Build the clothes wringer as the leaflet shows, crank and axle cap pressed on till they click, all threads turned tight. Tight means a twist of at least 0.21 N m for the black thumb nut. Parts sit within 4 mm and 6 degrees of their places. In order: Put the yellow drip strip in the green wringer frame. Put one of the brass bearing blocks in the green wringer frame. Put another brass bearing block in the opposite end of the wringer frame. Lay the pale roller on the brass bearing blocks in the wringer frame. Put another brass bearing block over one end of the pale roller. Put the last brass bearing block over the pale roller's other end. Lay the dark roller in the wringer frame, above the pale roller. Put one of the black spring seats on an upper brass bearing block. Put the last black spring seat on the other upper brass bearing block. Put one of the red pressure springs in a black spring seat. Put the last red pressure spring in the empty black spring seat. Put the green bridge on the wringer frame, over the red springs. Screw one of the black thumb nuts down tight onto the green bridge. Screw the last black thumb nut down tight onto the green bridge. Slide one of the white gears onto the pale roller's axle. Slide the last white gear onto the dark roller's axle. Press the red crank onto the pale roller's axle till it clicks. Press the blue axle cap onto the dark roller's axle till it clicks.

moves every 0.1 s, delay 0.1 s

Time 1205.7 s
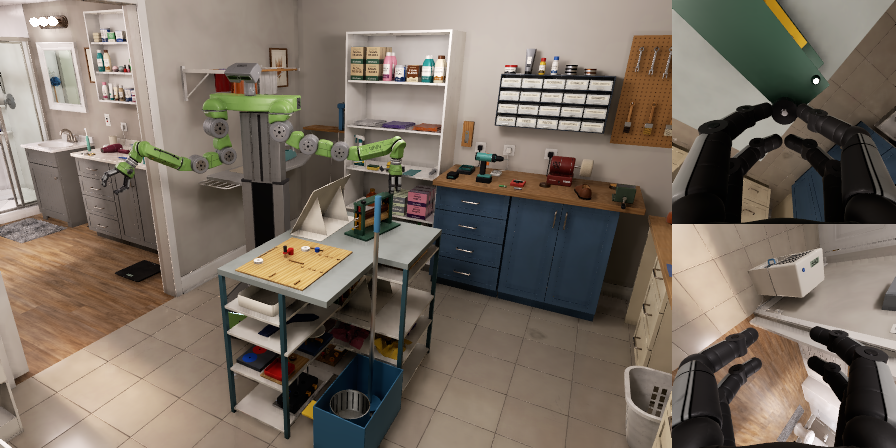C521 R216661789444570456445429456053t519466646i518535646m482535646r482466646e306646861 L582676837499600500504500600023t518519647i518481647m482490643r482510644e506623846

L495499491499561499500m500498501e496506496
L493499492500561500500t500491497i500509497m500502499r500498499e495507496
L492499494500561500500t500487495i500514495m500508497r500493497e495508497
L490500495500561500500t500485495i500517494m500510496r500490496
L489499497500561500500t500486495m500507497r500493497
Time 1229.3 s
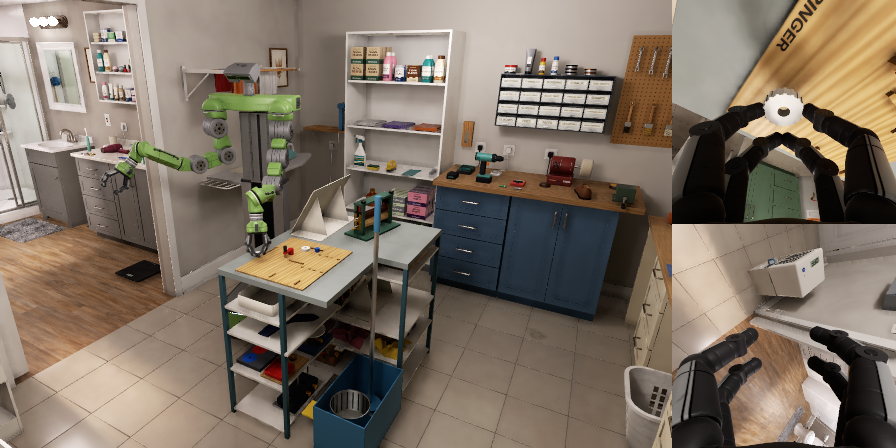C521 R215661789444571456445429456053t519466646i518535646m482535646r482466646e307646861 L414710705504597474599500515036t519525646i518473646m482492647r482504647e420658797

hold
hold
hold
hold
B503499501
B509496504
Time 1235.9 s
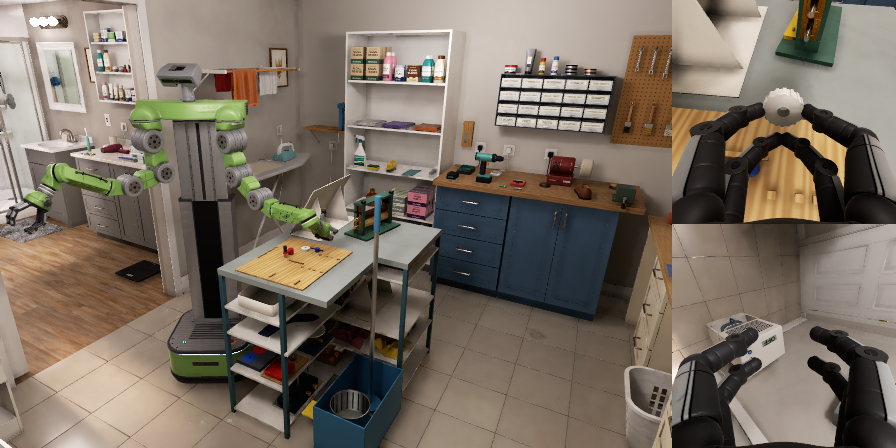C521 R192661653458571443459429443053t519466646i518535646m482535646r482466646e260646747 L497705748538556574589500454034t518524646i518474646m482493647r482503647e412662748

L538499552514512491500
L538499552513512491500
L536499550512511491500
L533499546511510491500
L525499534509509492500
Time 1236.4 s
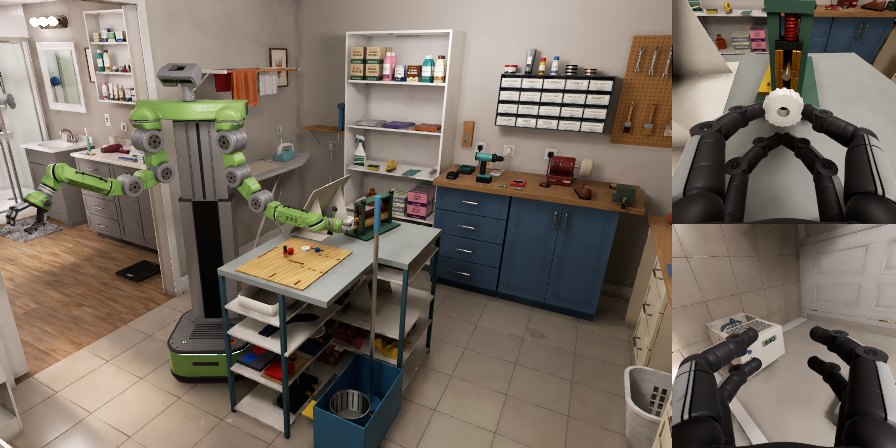C521 R192661653458570443459429443053t519466646i518535646m482535646r482466646e260646747 L516704774557533575579500439034t518524646i518474646m482493647r482503647e412668758

L516499522506506495500
L507499511
L502498504501502499500t500489496i499516495m500517491r500482490
L499500501500501499500t500494498i499510498m500511495r500488494
Lt500495499i499508498m500510496r500490495
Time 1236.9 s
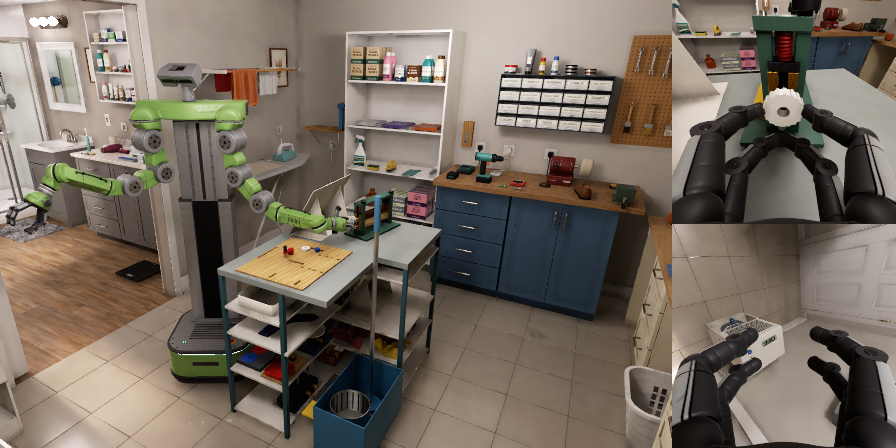C521 R192661653458571443459429443053t519466646i518535646m482535646r482466646e260646747 L521704780563526573576501435035t518524646i518474646m482493647r482503647e412669761

Li499508498m500510496
Li499508498
Lt500494498i499508498
Li499508498
L499499500i499508498
Li499508498
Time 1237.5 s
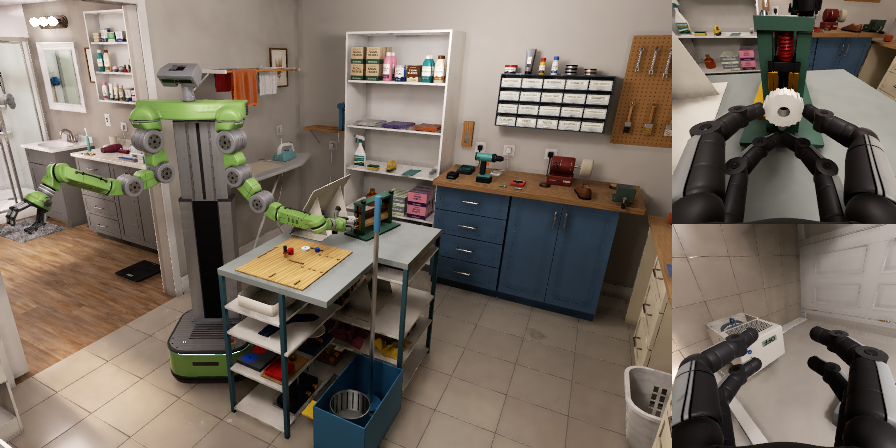C521 R192661653458570443459429443053t519466646i518535646m482535646r482466646e260646747 L521704780563526573576500435036t518525646i518473647m482492647r482503647e411669761

Li498508498
Li498508498
Li498508498
R500502501 L499501501i498508498
R499508501e500508500 L499508501i498508498e499509500
R499517501e500517500 L499516501i498508498e500518500
R499524501e500524500 L500524501i498508498e500523500
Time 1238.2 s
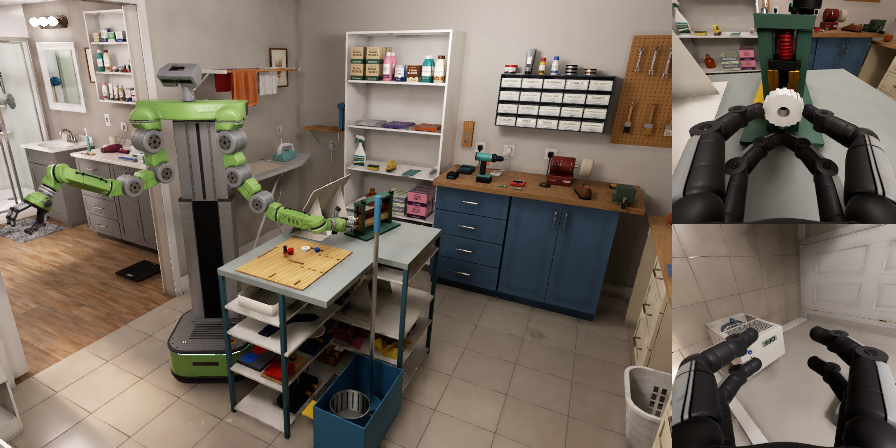C521 R192663653458570443459429443053t519466646i518535646m482535646r482466646e260647747 L520705779563526573576500435036t518525646i518473647m482492647r482503647e411670761

R500527501e501525500 L500526501i498508498e501523500
R500527501e501525501 L500527501i498508498e501523500
R500523501e500524500 L499524501i498508498e500523500
R499519501e499521499 L499519501i498508498e499522500
R499512501e499517498 L499512501i498508498e498520501
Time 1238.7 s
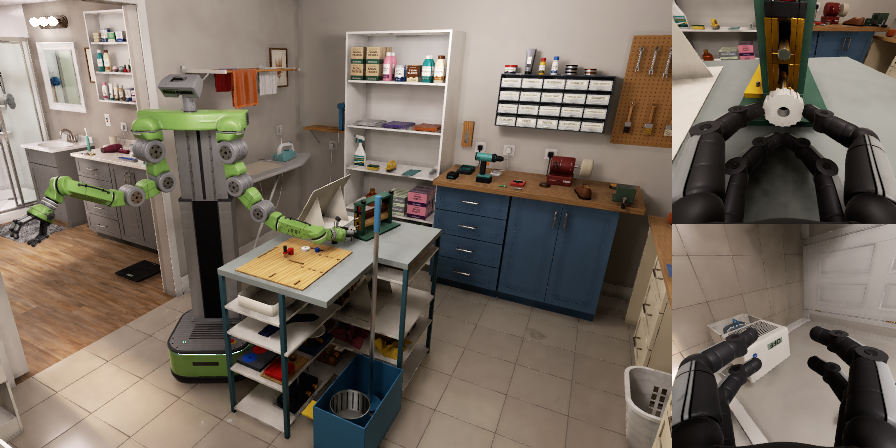C521 R192677653458571443459429443053t519466646i518535646m482535646r482466646e260662747 L520719780563526573576500435036t518525646i518473647m482492647r482503647e411684761

Li498508498
Lt500493498i498511497m500512494r500488494
Lt500492498i498513497m500514494r500486493
Lt500490497i498515496m500516492r500484492
Lt500489496i498517495m500518491r500482490
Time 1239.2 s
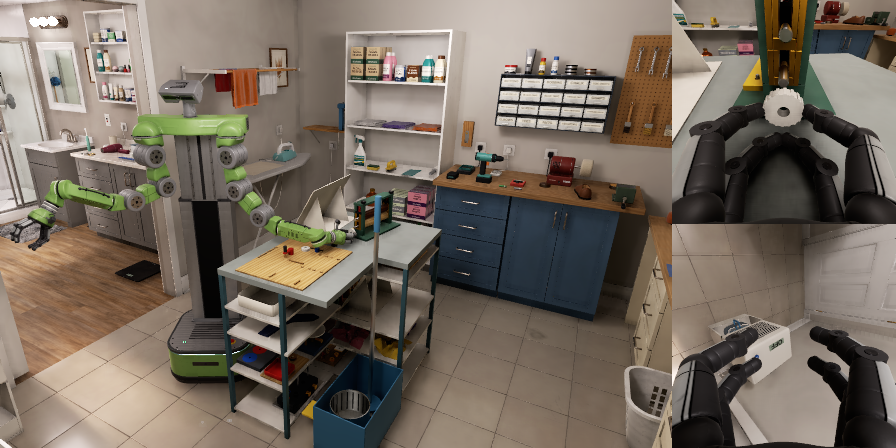C521 R192679653458570443459429443053t519466646i518535646m482535646r482466646e260664747 L520721780563526573576500435035t518525646i518474647m482492647r482503647e411687761

L500501501t500487496i498518494m500520490r500480489
R500500501 L500497502i498519494m500521489r500480488
L501493503i498519494
L503489505t500491497i497514496m500516492r500484492
L504488506t500495499i497508498m500510496r500491496
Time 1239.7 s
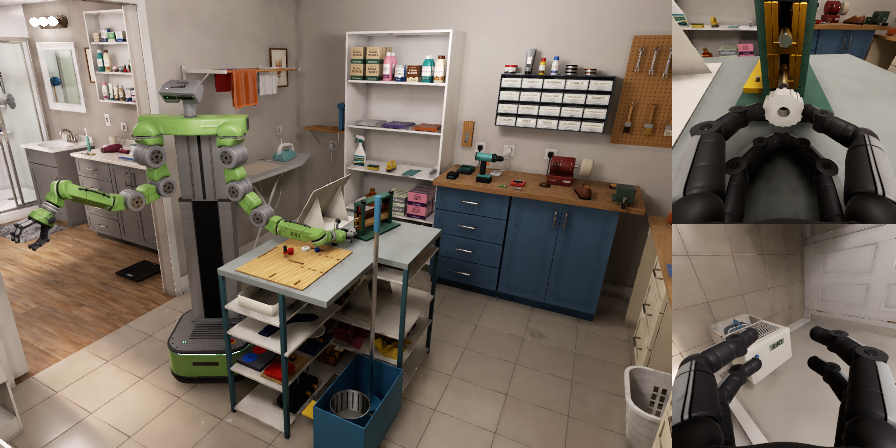C521 R192679653458571443459429443053t519466646i518535646m482535646r482466646e260664747 L521719780563526573576500435035t518524646i518474646m482492647r482503646e411687761

L504492507i497508498
L504496507i497508498r500490495
L504498505i497508498
L503499504i497508498
L503499504t500493498i497510498m500512495r500488494
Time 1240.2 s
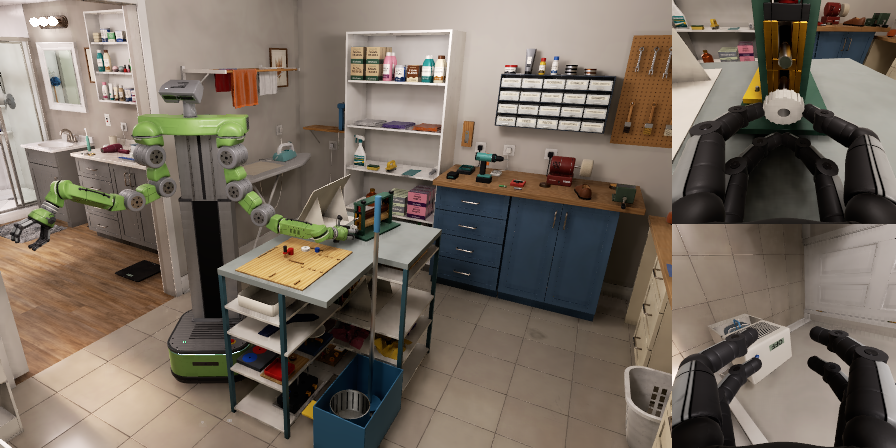C521 R192679653458571443459429443053t519466646i518535646m482535646r482466646e260664747 L523716783563526573576500435036t518525646i518473646m482492647r482504647e412686762

Lt500494498i497508498m500510495r500490495
L500500502i497508498
Li497508498
Li497508498m500510496
Li497508498
L500500502i497508498
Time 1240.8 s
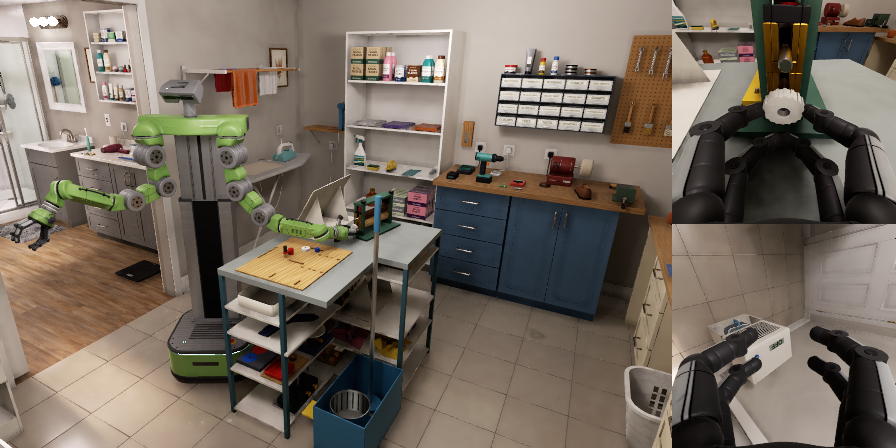C521 R192679653458571443459429443053t519466646i518535646m482535646r482466646e260664747 L523716783563526573576500435036t518525646i518473646m482492647r482503647e412686762

L502500503i497508498
L504500505i497508498
L506500508i497508498
L507501510i497509498m500511495r500489495
L506501508500500500500i497508498m500510496r500490495
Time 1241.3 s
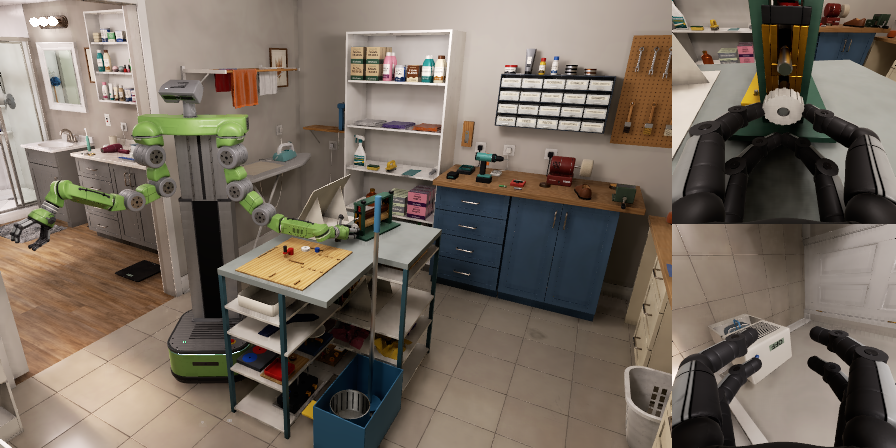C521 R192679653458571443459429443053t519466646i518535646m482535646r482466646e260664747 L525716785563526573576500435036t518525646i518473646m482492647r482503647e414686763

L504501505t500493498i497511497m500512494r500488494
Lt500492498i497513497m500514494r500486493
Lt500490497i497515496m500516492r500484491
Lt500489497i497517495m500518491r500482490
Lt500488496i497519494m500520490r500481489
Lt500493498i498511497m500512495r500488494
Lt500499500i500502500m500502499r500498499
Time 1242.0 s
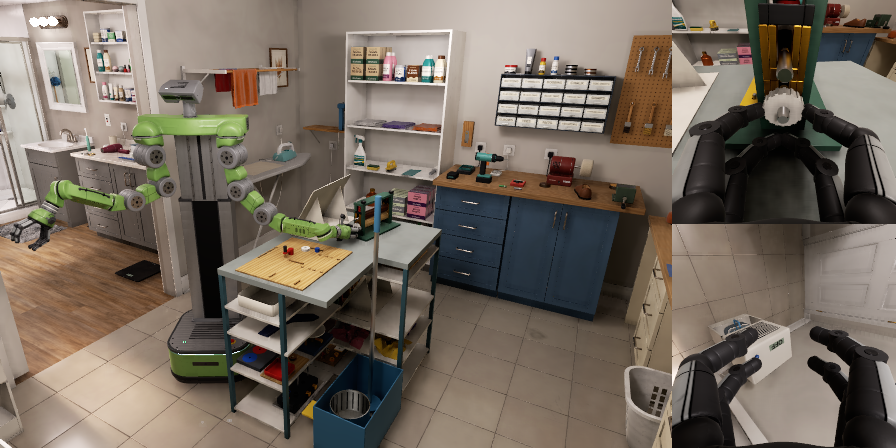C521 R192679653458571443459429443053t519466646i518535646m482535646r482466646e260664747 L527716787563525573576500435035t519524646i518474646m482492646r482503646e415685763

Lt500501500i500499500m500499500r500501500
Lt500502500i500498500m500498500r500501500
Lt500502500i500498500m500498500r500502500
L500499501t500503500i500498500m500498500r500502500
Lt500507500i500493500m500490500r500510500
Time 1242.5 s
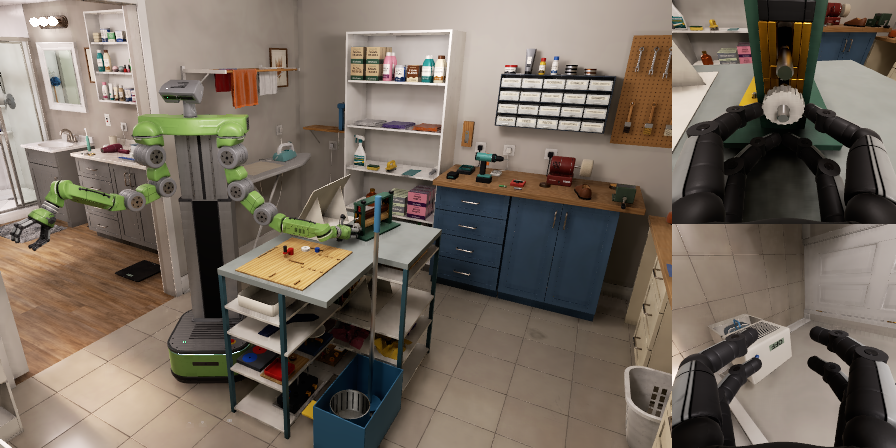C521 R192679653458570443459429443053t519466646i518535646m482535646r482466646e260664747 L527717787563526573576500435041t519528646i518471646m482489647r482506647e415685763

Lt500512501i500489500m500480500r500520500
Lt500509501i500492500m500479500r500524500
L499499501t500504500i500497500r500520500
Lt500498500i500501500
Lt500497500i500503500
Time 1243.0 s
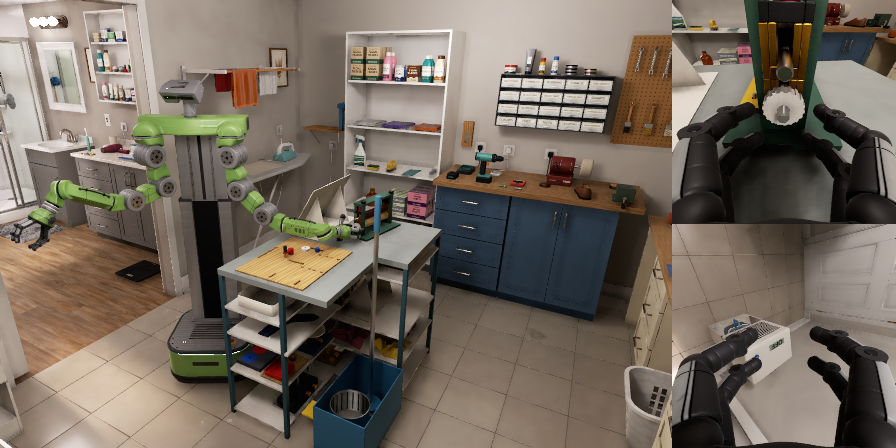C521 R192679653458570443459429443053t519466646i518535646m482535646r482466646e260664747 L527717787563525573576500435059t519538647i518462646m482468647r482530647e415685763

L499499500t500496500i500504500
L496499496
L489499490499501501500
L479497482496502503500
L468495476491503508500
